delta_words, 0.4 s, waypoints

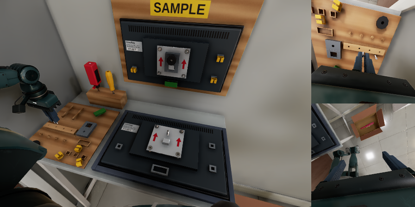R 409 213 35, 0 100 -1, 91 -1 -41, 110. L -418 448 416, 1 100 0, -95 1 30, 8. Base. Head 24 41. Camera 530, 0 66 75, 100 0 0

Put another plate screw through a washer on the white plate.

R right 0 L right 144 up 41 near 43 tipaway 0 close 3
